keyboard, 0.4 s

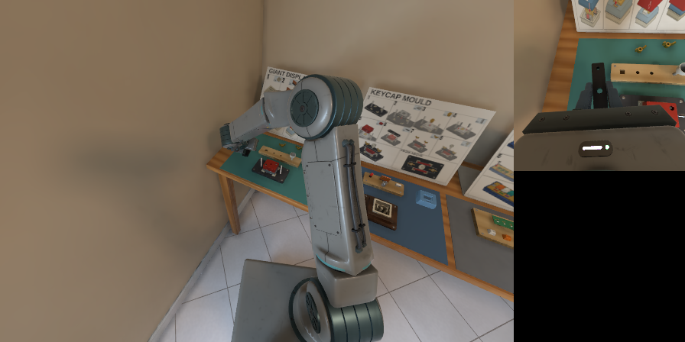R -32 557 627, 23 73 64, 94 1 -34, 25. Base. Camera 635, 0 76 65, 100 0 0

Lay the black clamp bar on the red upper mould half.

> d32 r15 s21 q27 x25
